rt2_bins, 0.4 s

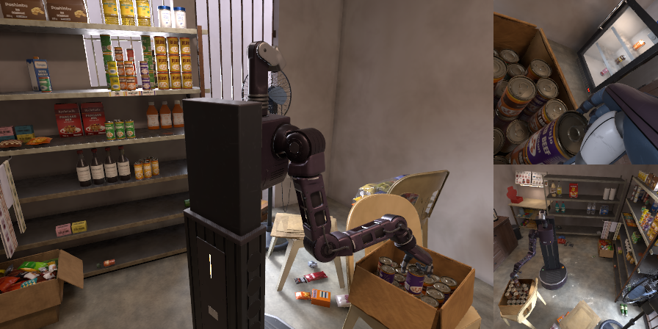R 363 -448 698, 0 0 -100, 45 -89 0, 45, tips 13 0 104, 13 78 105, 5 36 62, -8 34 55, -18 33 50. Base. Camera -628 -604 1348, 69 66 -30, 69 -72 -1

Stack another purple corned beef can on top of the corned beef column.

0 128 128 128 127 128 104 145 128 134 128 128 121 128 128 128 128 128 128 128 128 128 128 128 128 128
